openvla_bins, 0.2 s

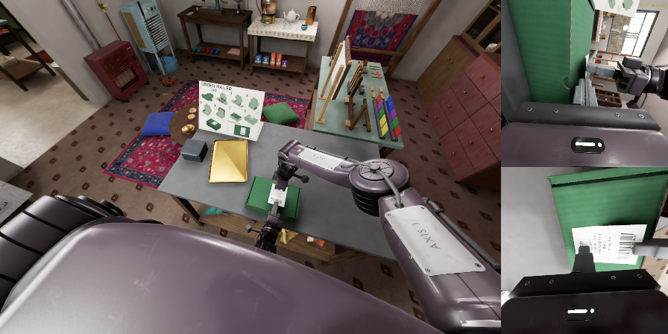R 139 99 821, -5 55 84, -30 79 -53, 0. L 116 174 766, 29 -66 69, 5 -71 -70, 0. Base. Head 20 56. Camera 1604, 0 -56 -83

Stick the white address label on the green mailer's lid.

128 128 128 128 128 128 0 128 128 128 128 128 128 23 128 128 128 128 128
